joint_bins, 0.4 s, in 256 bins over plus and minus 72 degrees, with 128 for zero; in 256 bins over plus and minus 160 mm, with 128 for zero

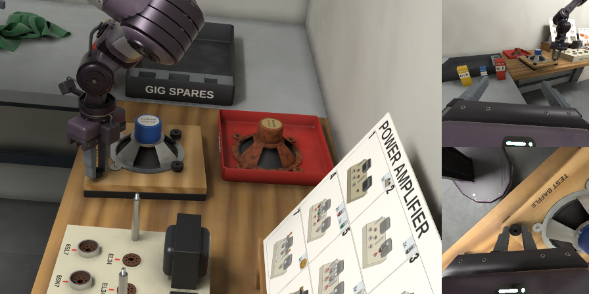R joints 45 54 -93 108 -56 -36 -144, 297 -207 56, 0 0 -100, 99 12 0, 25. L joints 12 68 -62 66 8 73 -139, 408 350 162, 38 -91 -15, -93 -37 -8, 110. Torso joints 903. Base. Camera -425 -1094 840, 66 53 -53, 67 -73 10

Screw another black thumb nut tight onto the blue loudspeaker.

133 125 132 124 120 133 130 38 128 128 128 128 128 128 128 255 128 128 128 128
